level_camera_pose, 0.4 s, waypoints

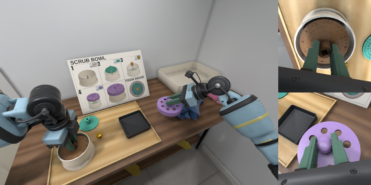R 145 373 428, -72 62 31, 39 -1 92, 24. L -246 415 235, 0 100 0, -7 0 100, 21. Base. Camera 1302, 0 60 80, 100 0 0
R536593357428562531539499592024 L439604309500600500493500600021 B500500500

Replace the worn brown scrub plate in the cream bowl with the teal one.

R536593357428562531539499592001 L448593315500600500492500600000
